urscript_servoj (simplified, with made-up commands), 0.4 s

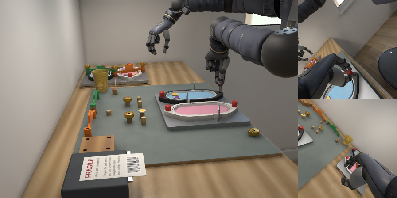R joints 87 81 -86 110 79 -55 18, 519 -371 146, 0 0 -100, 97 26 0, 34, tips 15 22 124, 24 71 126, 6 71 125, -10 40 66, -22 39 60. L joints 74 26 -85 117 87 -57 -18, 345 -61 83, 1 -3 -100, 26 97 -3, 8, tips 14 -35 124, 25 -59 126, 6 -56 125, -10 -43 56, -22 -42 51. Torso joints 637. Base. Camera 682 869 360, -8 -94 -33, -99 10 -3
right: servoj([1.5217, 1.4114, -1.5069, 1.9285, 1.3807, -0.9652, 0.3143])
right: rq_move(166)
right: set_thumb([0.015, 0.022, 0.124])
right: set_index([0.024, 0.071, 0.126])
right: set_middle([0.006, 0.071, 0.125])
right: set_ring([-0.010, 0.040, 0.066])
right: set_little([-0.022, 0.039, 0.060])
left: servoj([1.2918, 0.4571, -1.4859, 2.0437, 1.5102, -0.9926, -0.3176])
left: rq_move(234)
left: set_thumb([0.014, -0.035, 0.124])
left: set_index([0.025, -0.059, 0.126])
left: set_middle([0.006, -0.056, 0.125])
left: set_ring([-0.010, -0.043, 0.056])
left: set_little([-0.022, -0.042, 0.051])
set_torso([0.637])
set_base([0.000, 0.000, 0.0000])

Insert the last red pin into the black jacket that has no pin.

right: set_ring([-0.010, 0.040, 0.065])
right: set_little([-0.021, 0.039, 0.059])
left: servoj([1.2812, 0.4570, -1.4929, 2.0394, 1.4995, -0.9865, -0.3226])
left: rq_move(255)
left: set_thumb([0.017, -0.050, 0.119])
left: set_index([0.022, -0.048, 0.122])
left: set_middle([0.006, -0.052, 0.123])
left: set_ring([-0.010, -0.043, 0.055])
set_base([0.000, 0.000, -0.0003])
